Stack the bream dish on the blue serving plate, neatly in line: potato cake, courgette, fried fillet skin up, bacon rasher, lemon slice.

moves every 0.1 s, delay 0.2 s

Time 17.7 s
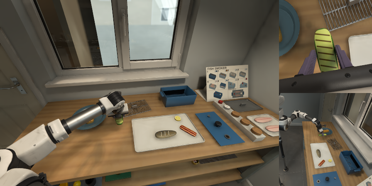C534 R461627375489589544597500525047e414576276

R446500519501496500500
R445503519500497500500
R445505519500497501500
R446508519500497501500
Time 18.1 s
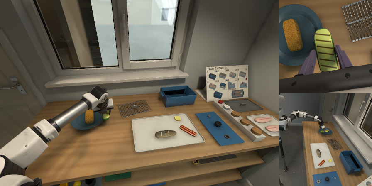C534 R438627383487589544596500529047e414577274

R449512519501497500500
R455517517501497500500
R462521514501497501500
R475522509500497501500
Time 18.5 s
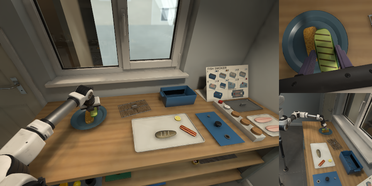C534 R416631391485589543594500533047e415581277

R487520505
R496512503
R499505501
hold
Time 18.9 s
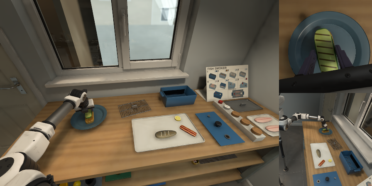C534 R406639394483589542593500536047e416585280

hold
R500504500
R500508500
R500510500
